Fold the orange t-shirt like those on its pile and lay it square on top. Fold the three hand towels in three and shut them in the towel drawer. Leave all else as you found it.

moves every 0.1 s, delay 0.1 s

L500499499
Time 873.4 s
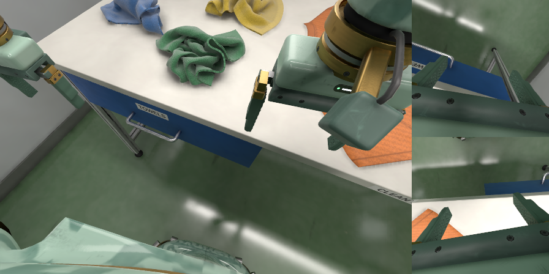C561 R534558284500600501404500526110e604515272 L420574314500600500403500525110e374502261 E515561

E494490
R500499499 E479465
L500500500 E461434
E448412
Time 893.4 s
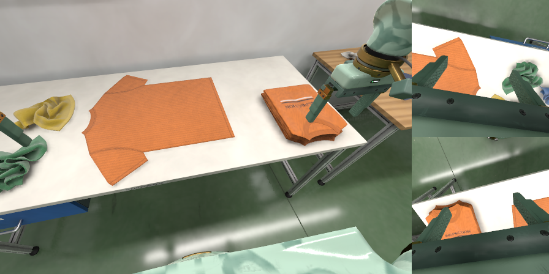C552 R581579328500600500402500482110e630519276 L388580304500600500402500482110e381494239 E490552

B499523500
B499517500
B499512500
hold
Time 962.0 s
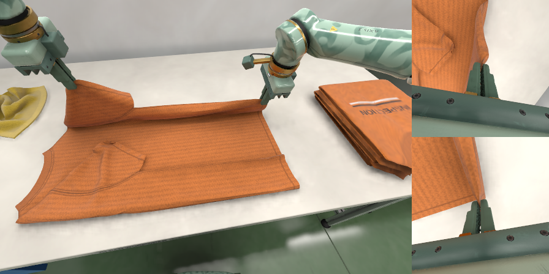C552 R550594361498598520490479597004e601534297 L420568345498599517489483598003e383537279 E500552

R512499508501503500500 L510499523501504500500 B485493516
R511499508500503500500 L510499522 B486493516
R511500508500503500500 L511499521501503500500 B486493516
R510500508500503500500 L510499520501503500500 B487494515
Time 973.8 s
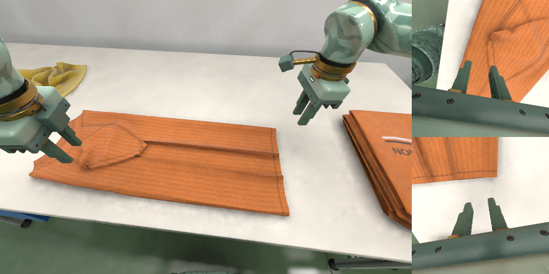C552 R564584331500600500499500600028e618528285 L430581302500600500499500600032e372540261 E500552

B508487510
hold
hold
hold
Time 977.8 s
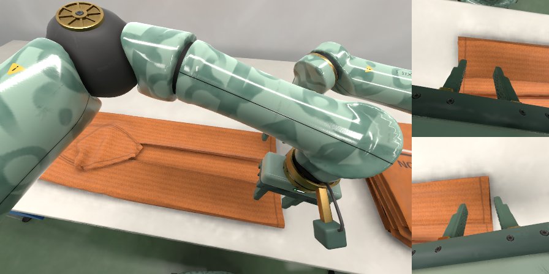C552 R551601327491600502599510489048e616547286 L538598282490600502403490524048e475528298 E500552

R498503499499508500500 L517520499501495500500
R498501499499505500500 L510512499
R499500499 L504504499500499499500
hold
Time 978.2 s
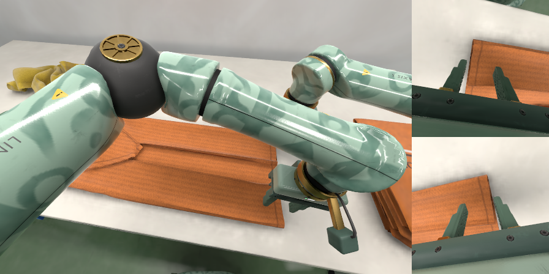C552 R551602327490600501598510480048e616548286 L543603282490599502402490519048e480532296 E500552

hold
R500507499 L500507500
R501515499 L500515500e500515501
R501519499 L499519500e500519501
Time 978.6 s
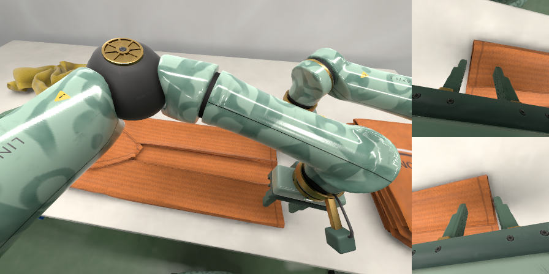C552 R551606327490600501598510481048e616549286 L543607282490600502402490519048e480535297 E500552

R501517500 L499516500e499517501
R500510499 L499509499
L500503500
L500501500
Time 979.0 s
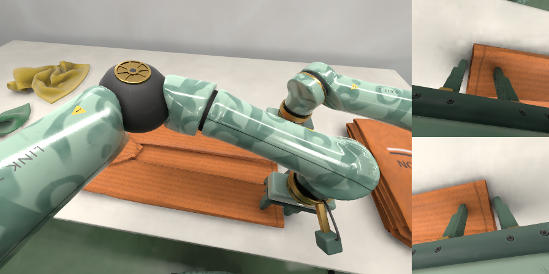C552 R551610327491600502598510481048e616552285 L543611283491600502402490519048e479540297 E500552

hold
R500500500500500500497 L500501500500500500497
hold
R500500500500500500497 L500501499500500500497
hold
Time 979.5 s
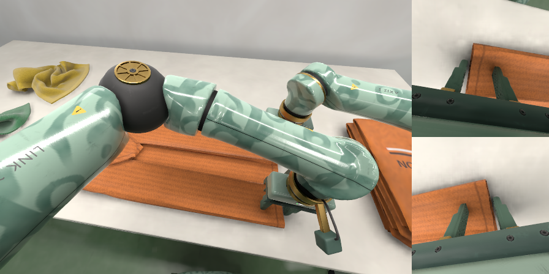C552 R551610327491600502598509481042e616552285 L543611283491600502402491520042e479540297 E500552

R500500499500500500497 L500501499500500500497
hold
R500500500500500500497 L500500500500500501497
hold
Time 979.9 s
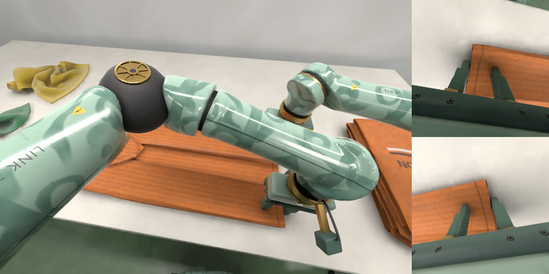C552 R551610327491600502598509481037e616552285 L543611282491600502402491519036e480540297 E500552

R500500500500500500497 L500501499500500500497
hold
R500500499500500500497 L499500499500500500497
hold
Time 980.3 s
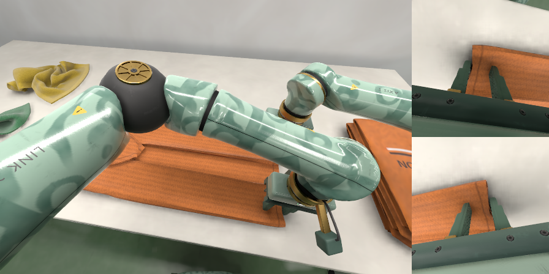C552 R551610327491600502598509481031e616552285 L543611282490600502402490519031e480540297 E500552

R500500500500500500497 L500501500500500500497
R500500500
R500500500500500500497 L500501500500500499497
hold
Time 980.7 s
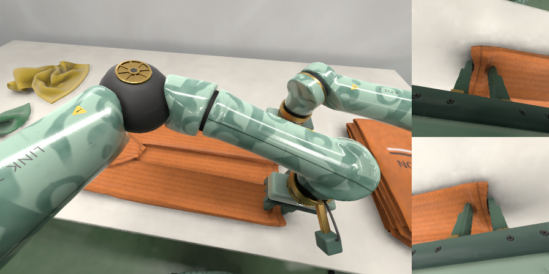C552 R551610327490600502598510481026e616552285 L543611283490599502402490519026e479540297 E500552

R500501499500500500497 L500501499499500500497
hold
R501501500500500500497 L501501499500500500497
hold
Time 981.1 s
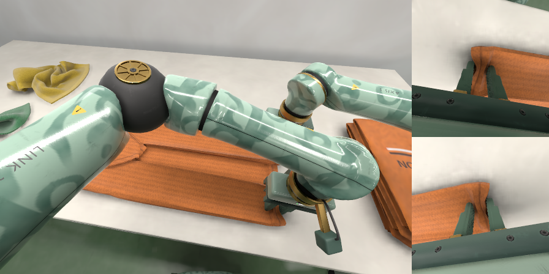C552 R551610327490599502598510481021e616552285 L543611282490599502402490519021e480540297 E500552

R500501499500500500497 L500501500500500500497
L500501500
R500501500500500499497 L500501500500500499497
hold
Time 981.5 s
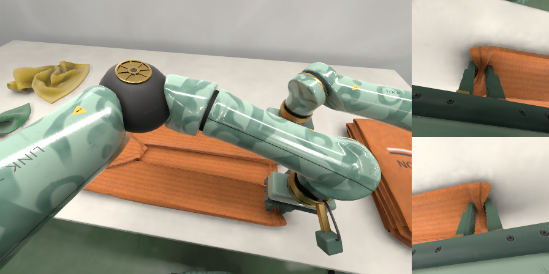C552 R551610327490599502598510481017e616552285 L543611282490599502402490519017e479539297 E500552

hold
R500501499500500500497 L500501500500500500497
hold
hold
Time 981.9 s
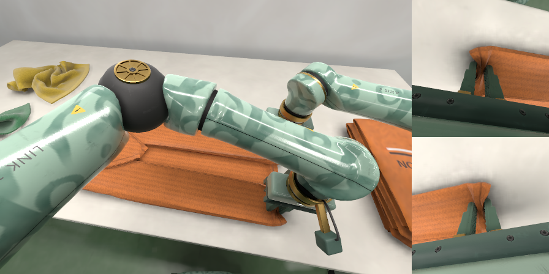C552 R551610327490600502598510481016e616552285 L543611283491600502402490519016e479539297 E500552

R500501500500500500492 L500502500500500500492
R500501500499500500492 L500502500500500500492
R501502500499500500495 L501502499500500500495
R500502500500500500495 L500502499500500500495
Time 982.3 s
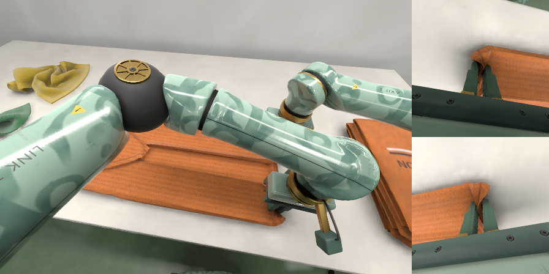C552 R551610327490600502598510481009e616552285 L543611283490600502402490519010e480539297 E500552

L500502500
hold
hold
hold
R498492500 L498492500
